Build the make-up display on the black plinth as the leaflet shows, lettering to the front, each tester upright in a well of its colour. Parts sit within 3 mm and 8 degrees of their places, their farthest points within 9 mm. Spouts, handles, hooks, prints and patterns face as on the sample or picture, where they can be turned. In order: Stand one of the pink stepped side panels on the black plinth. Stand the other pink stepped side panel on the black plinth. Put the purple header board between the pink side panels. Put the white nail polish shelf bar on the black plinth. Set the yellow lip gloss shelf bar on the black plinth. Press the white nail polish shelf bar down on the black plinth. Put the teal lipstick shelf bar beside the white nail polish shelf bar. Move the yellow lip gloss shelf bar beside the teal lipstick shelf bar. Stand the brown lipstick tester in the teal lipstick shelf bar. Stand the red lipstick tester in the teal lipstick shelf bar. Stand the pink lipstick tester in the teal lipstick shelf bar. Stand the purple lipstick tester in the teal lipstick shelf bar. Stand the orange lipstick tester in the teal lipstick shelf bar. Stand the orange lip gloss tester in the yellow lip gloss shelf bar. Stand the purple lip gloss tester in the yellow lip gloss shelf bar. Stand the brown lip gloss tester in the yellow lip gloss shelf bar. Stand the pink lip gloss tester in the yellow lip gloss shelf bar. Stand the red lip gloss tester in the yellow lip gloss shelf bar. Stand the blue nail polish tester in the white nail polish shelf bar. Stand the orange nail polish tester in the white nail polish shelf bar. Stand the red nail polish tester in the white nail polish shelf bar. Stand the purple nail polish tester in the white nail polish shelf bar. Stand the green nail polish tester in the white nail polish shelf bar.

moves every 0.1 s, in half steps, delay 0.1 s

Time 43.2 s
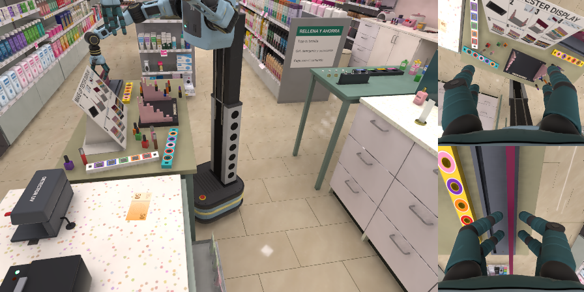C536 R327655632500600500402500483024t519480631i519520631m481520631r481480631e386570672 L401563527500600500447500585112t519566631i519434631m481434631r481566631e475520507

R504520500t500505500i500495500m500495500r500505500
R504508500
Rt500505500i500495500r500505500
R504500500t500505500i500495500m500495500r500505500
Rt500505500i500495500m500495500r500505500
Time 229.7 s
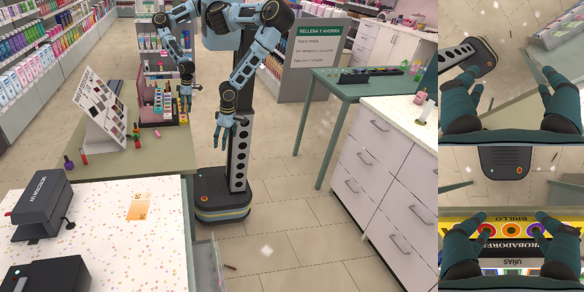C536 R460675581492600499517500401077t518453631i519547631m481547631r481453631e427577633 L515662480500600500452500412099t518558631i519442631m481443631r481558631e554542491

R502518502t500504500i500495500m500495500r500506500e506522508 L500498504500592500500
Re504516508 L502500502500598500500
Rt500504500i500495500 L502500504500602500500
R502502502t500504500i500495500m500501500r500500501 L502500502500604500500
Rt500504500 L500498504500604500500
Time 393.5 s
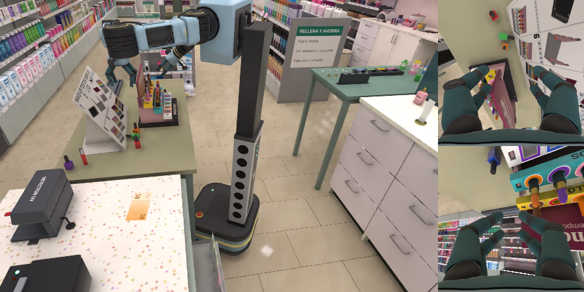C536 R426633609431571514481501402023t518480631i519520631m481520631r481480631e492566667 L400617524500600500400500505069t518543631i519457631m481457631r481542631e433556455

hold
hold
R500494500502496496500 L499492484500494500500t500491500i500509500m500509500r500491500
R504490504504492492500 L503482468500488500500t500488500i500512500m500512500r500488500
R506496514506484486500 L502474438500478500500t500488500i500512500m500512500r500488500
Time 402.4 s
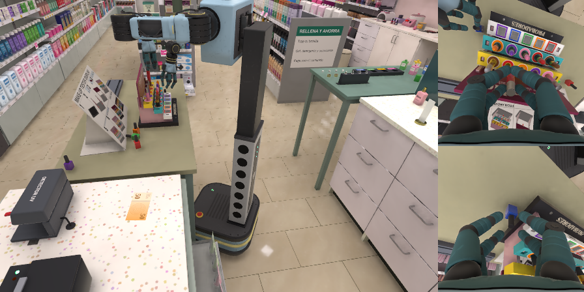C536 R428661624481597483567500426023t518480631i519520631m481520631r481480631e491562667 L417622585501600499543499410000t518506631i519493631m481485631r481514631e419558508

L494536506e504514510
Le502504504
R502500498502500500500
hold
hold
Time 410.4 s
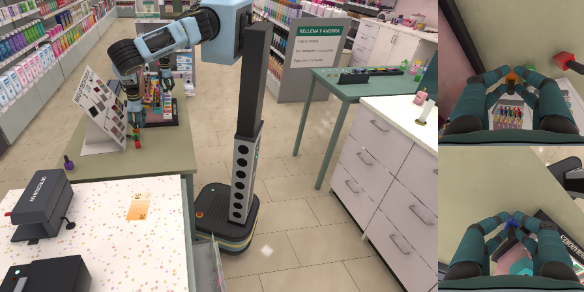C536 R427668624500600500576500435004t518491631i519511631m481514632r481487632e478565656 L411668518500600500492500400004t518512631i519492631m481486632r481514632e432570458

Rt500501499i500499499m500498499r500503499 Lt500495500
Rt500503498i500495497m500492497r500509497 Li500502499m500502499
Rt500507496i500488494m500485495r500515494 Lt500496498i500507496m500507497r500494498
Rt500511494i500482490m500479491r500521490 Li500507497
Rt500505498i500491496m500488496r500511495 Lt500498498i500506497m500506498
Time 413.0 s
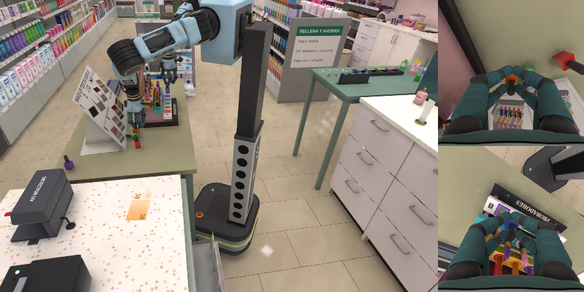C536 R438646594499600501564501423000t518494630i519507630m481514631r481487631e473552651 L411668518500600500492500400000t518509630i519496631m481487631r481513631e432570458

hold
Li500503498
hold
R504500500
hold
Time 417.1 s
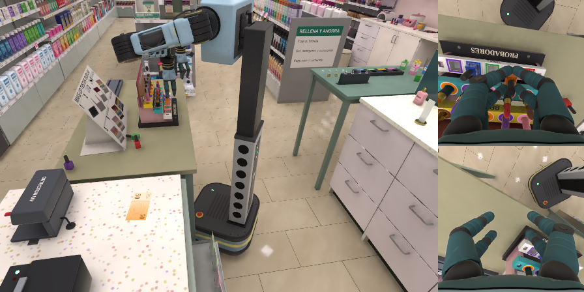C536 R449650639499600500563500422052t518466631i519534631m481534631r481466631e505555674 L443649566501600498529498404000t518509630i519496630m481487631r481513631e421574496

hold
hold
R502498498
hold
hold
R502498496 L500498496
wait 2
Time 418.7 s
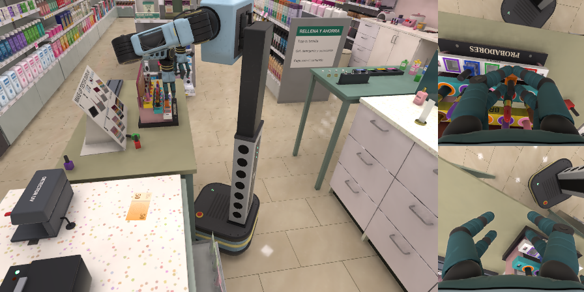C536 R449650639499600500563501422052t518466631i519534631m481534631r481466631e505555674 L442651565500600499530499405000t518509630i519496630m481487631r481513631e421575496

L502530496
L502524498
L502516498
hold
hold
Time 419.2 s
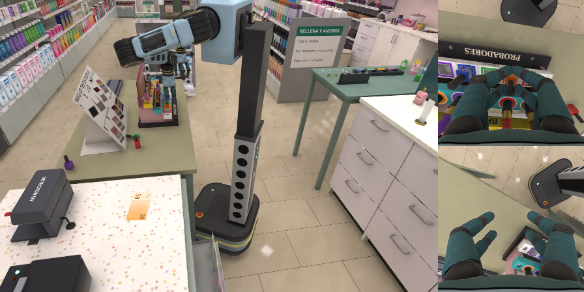C536 R449650639499600500563501422052t518466631i519534631m481534631r481466631e505555674 L443657565500600499530499405000t518509630i519496630m481487631r481513631e422578496

hold
Lt500500499i500502499m500504499r500496499
L500498498t500504500i500495500m500500499r500500499
Lt500509501i500487501m500496500r500504500
Lt500510501i500485501m500495500r500505500
Lt500507501m500495501r500505501
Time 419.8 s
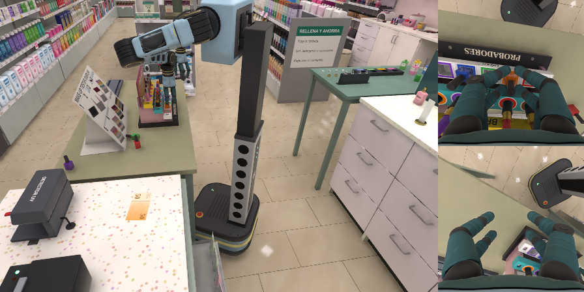C536 R449650639499600500563501422052t518466631i519534631m481534631r481466631e505555674 L442657565500600499530499405009t518514631i519489631m481485631r481515631e422578496

L502496498i500494500m500497500r500503500
L502482498i500498500m500499500r500501500
L506462496t500502500i500498500m500498500r500502500
L518434493t500501500i500499500
L531410485
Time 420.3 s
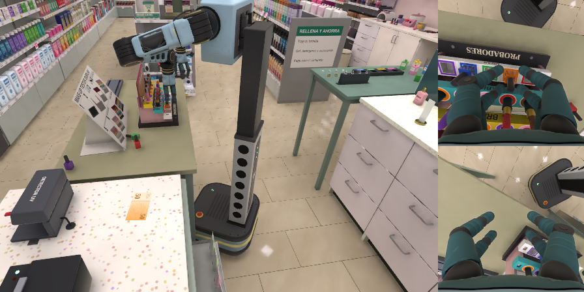C536 R449650639499600500563501422052t518466631i519534631m481534631r481466631e505555674 L443653565500600499530499405023t518520631i519480631m481481631r481519631e422577496

L529406457e489452460
L515418423
L490444392500502500500
R500498496 L470470373
L453492364
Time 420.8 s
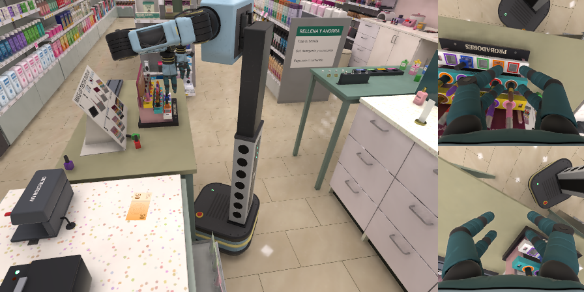C536 R449650639499600500563501422052t518466631i519534631m481534631r481466631e505555674 L445638553500600500530500404024t518520631i519480631m481480631r481520631e420569485

L447506362500502500500
L445518362
L445528364
L447538368498502500500
L447546370
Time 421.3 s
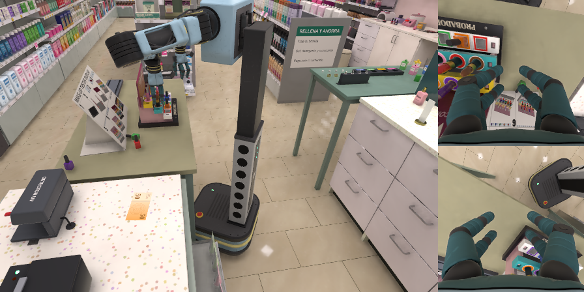C536 R449650638499600500563501422052t518466631i519534631m481534631r481466631e505555674 L434640526500600501528501404024t518520631i519480631m481480631r481520631e433563455

L448554372498502500500
L448558374
L452564382498502502500
L456566391500502502500
L469562419
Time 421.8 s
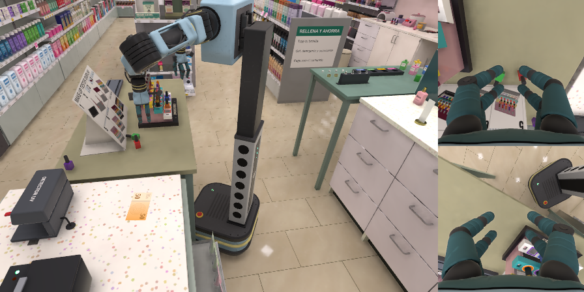C536 R449650638499600500563501422052t518466631i519534631m481534631r481466631e505555674 L423652501500600500527500404024t518520631i519480631m481480631r481520631e450561440

L480552445
L491534470
hold
hold
hold
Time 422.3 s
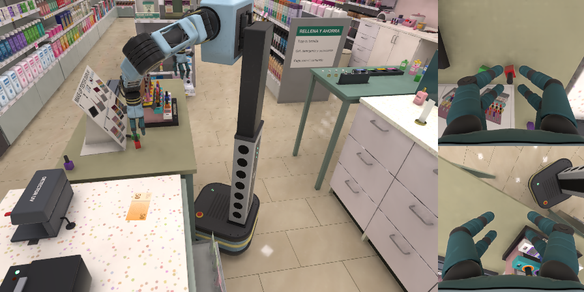C536 R449650638499600500563501422052t518466631i519534631m481534631r481466631e505555673 L419660492500600501526501404024t518520631i519480631m481480631r481520631e452561438

hold
hold
L502498502
L502498504
hold
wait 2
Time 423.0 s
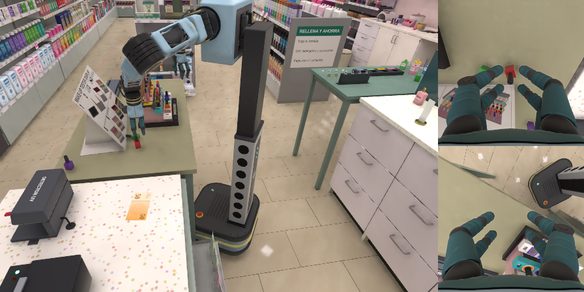C536 R449650638499600500563501422052t518466631i519534631m481534631r481466631e505555673 L419660492500600500526500404024t518520631i519480631m481480631r481520631e452561438

hold
L504512500498502500500
L504526502
L502538502
L502540502e476508515
L502530500
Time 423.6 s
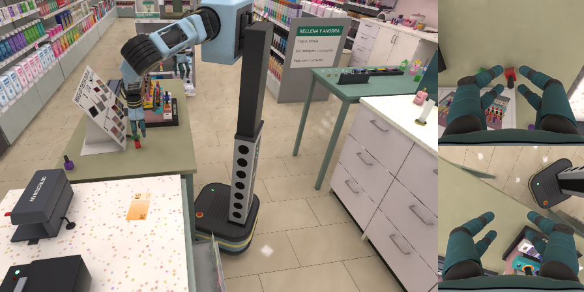C536 R449650638499600500563501422052t518466631i519534631m481534631r481466631e505555673 L419664492500600500526500403024t518520631i519480631m481480631r481520631e450563440

L502518500t500495500i500505500m500505500r500495500
L502508500
L502504500t500495500i500505500m500505500r500495500
Lt500494500i500505500m500505500r500495500
Lt500495500i500505500m500505500r500495500
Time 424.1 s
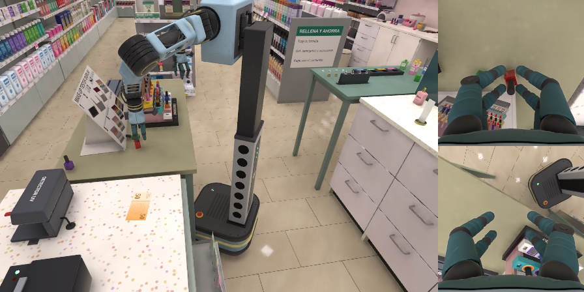C536 R449650638499600500563501422052t518466631i519534631m481534631r481466631e505555673 L419668492500600500526500403014t518515631i519485631m481484631r481515631e448564441

Lt500494500i500505500m500505500r500495500
Lt500494500i500505500m500499500r500500499
Lt500494500i500505500m500499500r500500499
Lt500495500i500505500
Lt500499499i500501499m500503499r500499499
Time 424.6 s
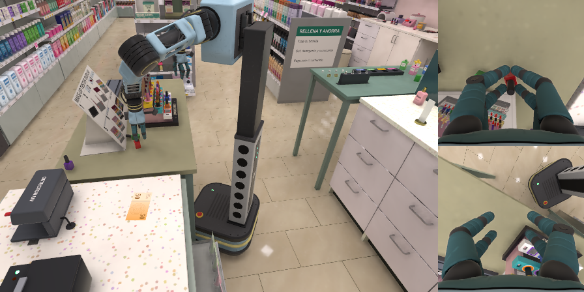C536 R449650638499600500563501422052t518466631i519534631m481534631r481466631e505555673 L419668492500600500526500403000t518506631i519491631m481485632r481514631e448564441

Lt500497498i500506497m500508497r500493498
L504492502t500497498m500508497
L508478506t500493497i500511495m500513495r500488496
L519456519500502500500t500498499i500504498m500505498r500495498
L533436539500504500500
L544424563500508500500
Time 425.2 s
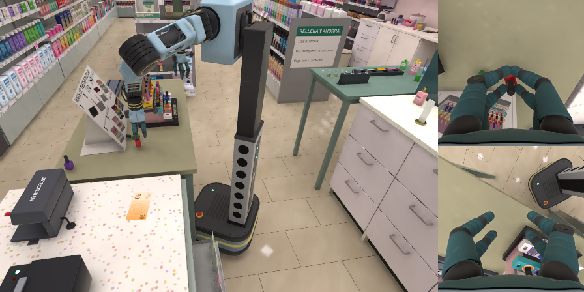C536 R449650638499600500563501422052t518466631i519534631m481534631r481466631e505555673 L420665493500600500525500403000t518505631i519493630m481487631r481513631e449563440

L551420582500514500500
L551422598500516500500i500503499r500495499
L550428610500518500500
L550434614500518500500e428506561
L556440616500518500500e419506575
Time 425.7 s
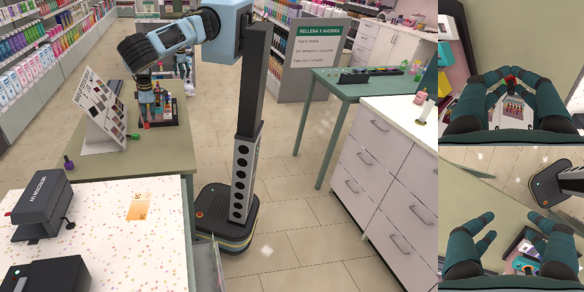C536 R449650638499600500563501422052t518466631i519534631m481534631r481466631e505555673 L429650510500600500517500401000t518506631i519493630m481487631r481513631e446562443

L564444614500518500500r500495498
L572448610500520500500
L574460610500520498500
L568480610502518498500
L550512602502518498500
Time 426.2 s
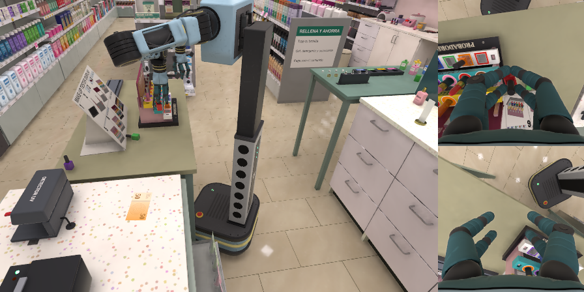C536 R449650638499600500563501422052t518466631i519534631m481534631r481466631e505555673 L442639533499600499504499400000t518506631i519493631m481487631r481513631e429564461

L521548591502516500500e464534609
L500566570502514500500
L488564544502512500500
L487546522
L490528508
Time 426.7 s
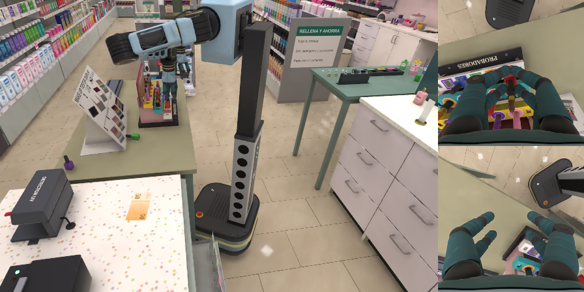C536 R449650639499600500563501422052t518466631i519534631m481534631r481466631e505555674 L446646551500600499493499400000t518506631i519493631m481487631r481513631e422571482

hold
hold
hold
hold
hold
hold
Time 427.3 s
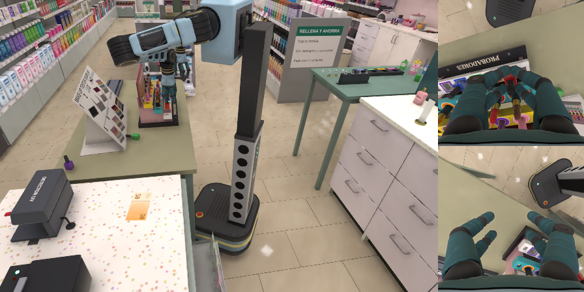C536 R449650639499600500563501422052t518466631i519534631m481534631r481466631e505555674 L445650552500600500491500400000t518506631i519493631m481487631r481513631e422572483

L502498496
hold
hold
hold
L500510496500502500500
L500520494
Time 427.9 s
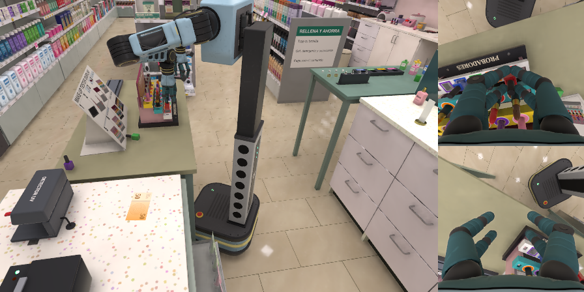C536 R449650639499600500563501422052t518466631i519534631m481534631r481466631e505555674 L445650552500600500491500400000t518506631i519493631m481487631r481513631e422572483

L500528494
L500532496500502500500
L502530498
L502524498
hold
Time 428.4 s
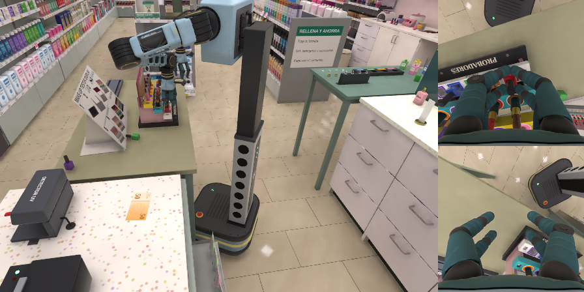C536 R449650638499600500563501422052t518466631i519534631m481534631r481466631e505555674 L445656551500600499490499401000t518506631i519493631m481487631r481513631e422575483

L502506498
hold
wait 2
Lt500499500i500502499m500505499r500496499
L500498498t500505500i500497500m500501499r500500499
Lt500510500i500491500m500497500r500504500
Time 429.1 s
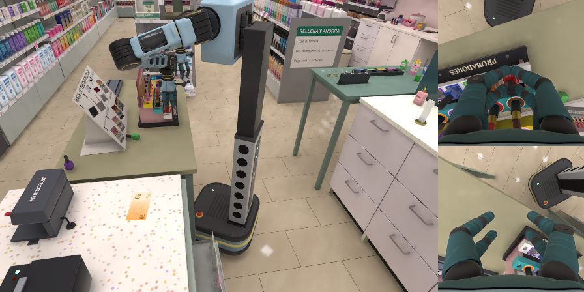C536 R449650639499600500563501422052t518466631i519534631m481534631r481466631e505555674 L445657551500600500490500401000t518507631i519492631m481486631r481513631e423576483

Lt500512500i500490500m500495500r500505500
Lm500495500r500505500
L502496498m500497500r500503500
L502482498
L502464494t500502500i500497500m500498500r500502500
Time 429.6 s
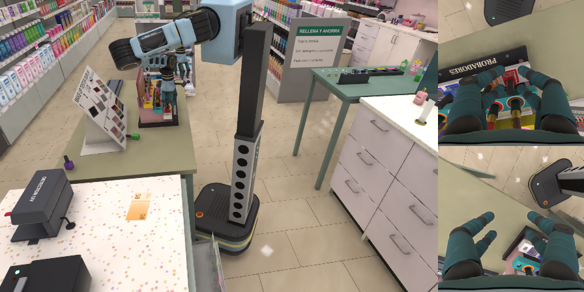C536 R449650639499600500563501422052t518466631i519534631m481534631r481466631e505555674 L445656551500600500490500401019t518518631i519483631m481482631r481518631e423575483

L501442472
L496430444
L479432413
L462444389e542440376
L446458376
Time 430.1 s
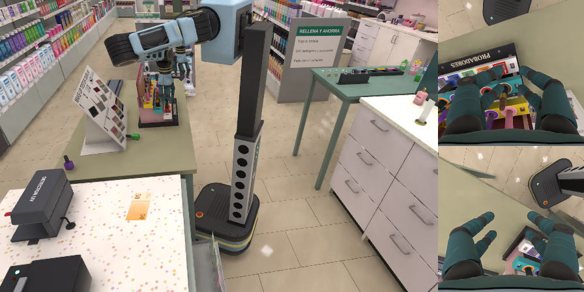C536 R449650639499600500563501422052t518466631i519534631m481534631r481466631e505555674 L442644540500600500490500401024t518520631i519480631m481480631r481520631e426567468

L436468374
L428476374
L424480377498500502500
L420484377498498504500
L420488377498496506500
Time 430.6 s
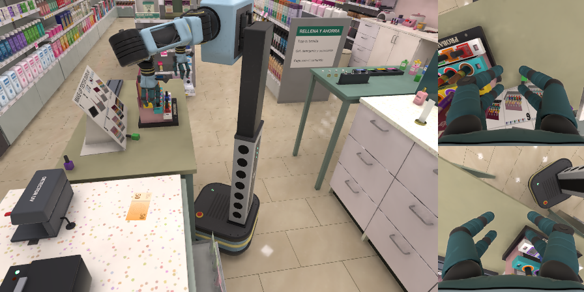C536 R449650638499600500563501422052t518466631i519534631m481534631r481466631e505555674 L427638515500600500490500401024t518520631i519480631m481480631r481520631e443559444

L418490375498494508500
L418492375498494510500
L418492375498492510500
L420494375496492512500
L418496377496492512500
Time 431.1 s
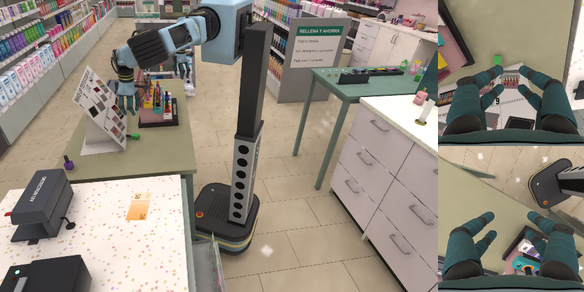C536 R449650638499600500563501422052t518466631i519534631m481534631r481466631e505555674 L410637490494600500494500400024t518520631i519480631m481480631r481520631e459557434

L420498377498492512500
L418500375498492512500
L418502375498492512500
L418506377498492512500
L416510379498492512500
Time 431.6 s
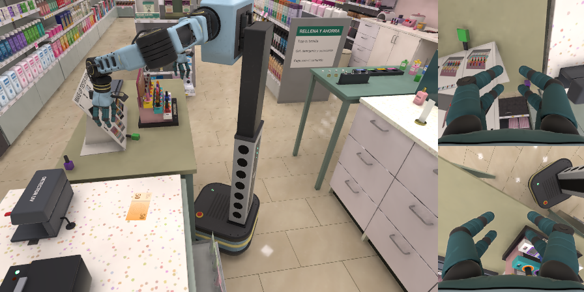C536 R449650638499600500563501422052t518466631i519534631m481534631r481466631e505555673 L394637468488599499499499400024t518520631i519480631m481480631r481520631e463556433

L412522387498492512500
L406534397498492512500
L401556421498492512500
L400574449498492512500e408522551
L407588485498494512500e402528565
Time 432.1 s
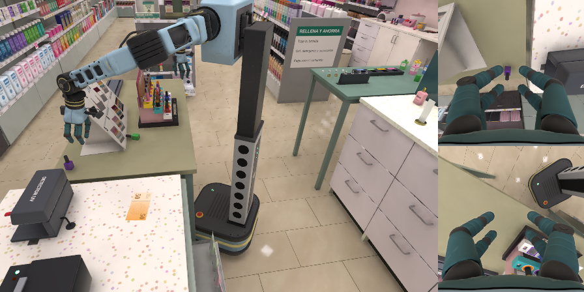C536 R449650638499600500563501422052t518466631i519534631m481534631r481466631e505555673 L375644448481598499505500400024t518520631i519480631m481480631r481520631e456557436

L418588511496494512500
L439574526496494512500
L459558529
L481536521
hold
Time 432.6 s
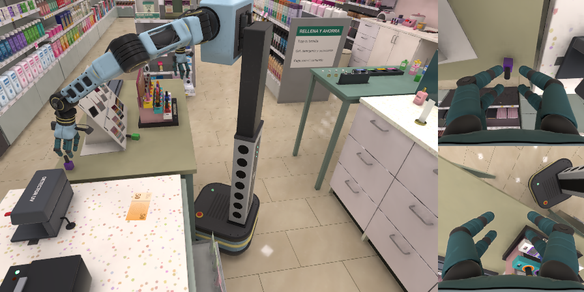C536 R449650638499600500563501422052t518466631i519534631m481534631r481466631e505555674 L361660450475597498509500400024t518520631i519480631m481480631r481520631e440564448

L500506504
L500500502500500502500
hold
hold
L504512502
L506526504
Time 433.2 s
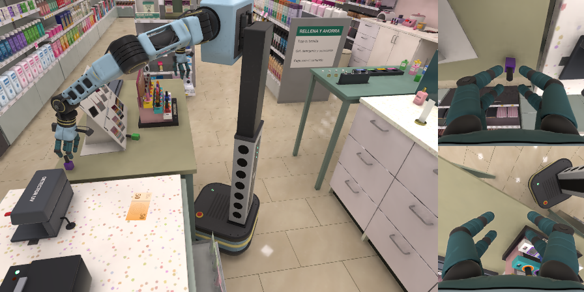C536 R449650638499600500563501422052t518466631i519534631m481534631r481466631e505555674 L360661451474597498509500400024t518520631i519480631m481480631r481520631e438565450

L506536504
L504538502500498500500
L504530502
L502518500t500496500i500504500m500505500r500496500
L502508502
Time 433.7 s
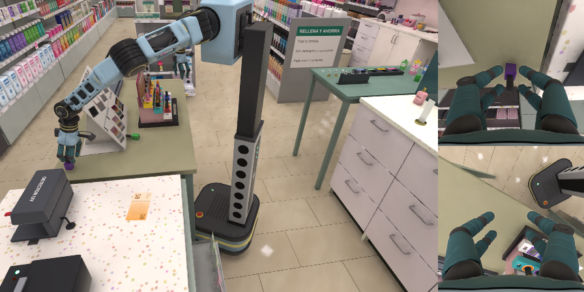C536 R449650638499600500563501422052t518466631i519534631m481534631r481466631e505555674 L360668451474597498510500400024t518520631i519480631m481480631r481520631e436569453

Lt500496500r500496500
Lt500496500i500504500m500505500r500496500
L504500500t500496500i500504500m500505500r500496500
Lt500496500m500505500r500496500
Lt500495500i500504500m500501500r500496500
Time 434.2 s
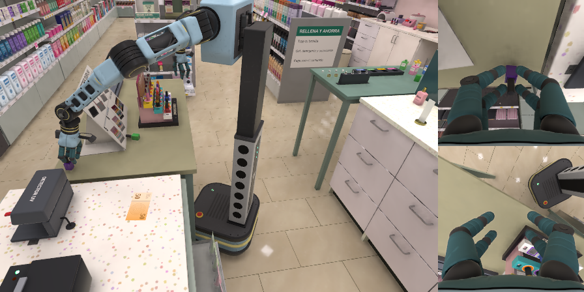C536 R449650638499600500563501422052t518466631i519534631m481534631r481466631e505555674 L360669451474597498510500400013t518514631i519485631m481486631r481515631e436570453

Lt500496500i500504500m500499500r500501500
Lt500495500i500504500r500501500
Lt500495500i500504500
Lt500495500i500504500
Li500504501m500501500
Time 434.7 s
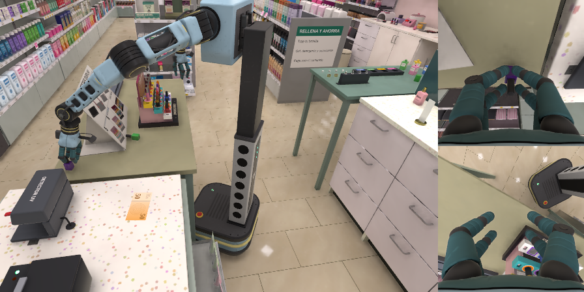C536 R449650638499600500563501422052t518466631i519534631m481534631r481466631e505555674 L360670451474597498510500400001t518507631i519490631m481486631r481515631e436570453

L502496502i500504500
L504496504t500498499i500502499m500504499r500497499
L504496504t500496498i500504497m500506498r500494498
hold
Li500505498m500506498r500494498
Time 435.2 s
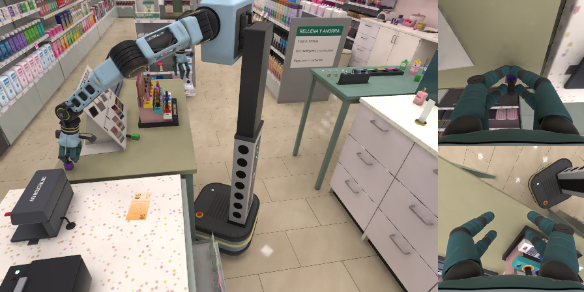C536 R449650638499600500563501422052t518466631i519534631m481534631r481466631e505555674 L360669452474597498510500400000t518505631i519492631m481487631r481514631e436570453

hold
hold
L504478502
L504456500
L506422500
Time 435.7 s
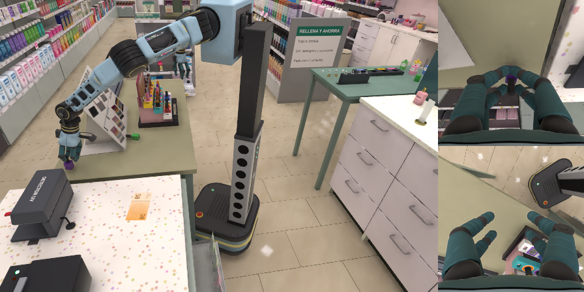C536 R449650638499600500563501422052t518466631i519534631m481534631r481466631e505555674 L360668452474597498510500400000t518505631i519492631m481487631r481514631e436569453

L508394498
L514372498500498500500
L520360497
L526356501500496500500
L530354507i500504498
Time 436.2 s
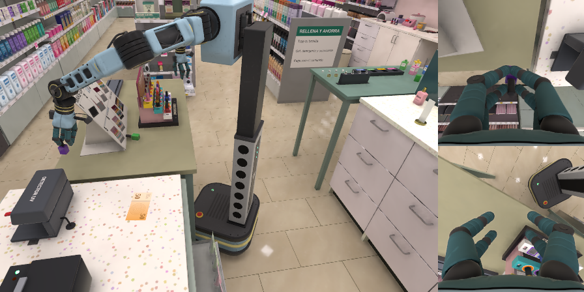C536 R449650638499600500563501422052t518466631i519534631m481534631r481466631e505555674 L362646451474597497511500401000t518505631i519492631m481487631r481514631e444560443

L537356515500496500500
L543360527500496500500
L549368540t500498499
L558378556500496498500
L569394574500496498500
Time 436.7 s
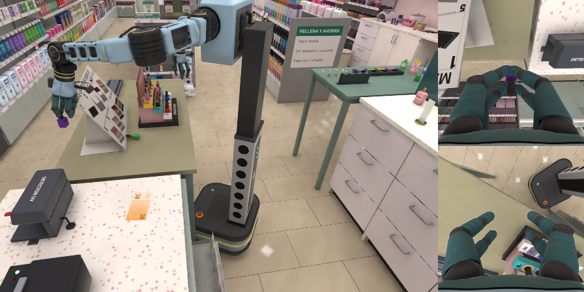C536 R449650638499600500563501422052t518466631i519534631m481534631r481466631e505555674 L370618456473596497513500401000t518505631i519492631m481487631r481514631e457555435

L575414589500496498500
L582438603500496498500
L584460613502496498500
L584480619502496498500
L584492623502496498500
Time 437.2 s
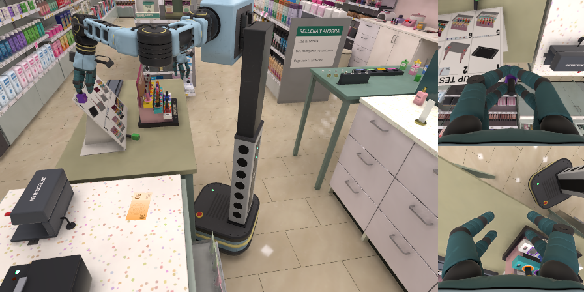C536 R449650638499600500563501422052t518466631i519534631m481534631r481466631e505555673 L385603475473596496516500401000t518505631i519492631m481487631r481514631e462554433

L582498627
L581500629502496498500
L579500631
L577502631502496498500
Re498500502 L575502633i500503498e410472559
